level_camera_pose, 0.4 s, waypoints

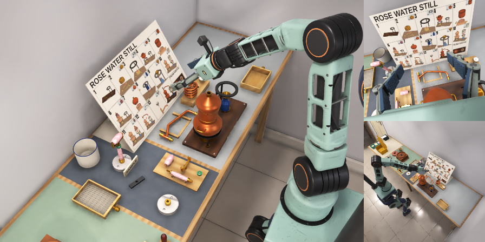R -8 856 1009, -62 67 41, 50 -7 86, 114. Base. Camera 1167, -1 74 68, 100 1 0
R498714502438567541550493586114 B500500500

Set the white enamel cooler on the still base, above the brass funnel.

R467721482442576529539496592114
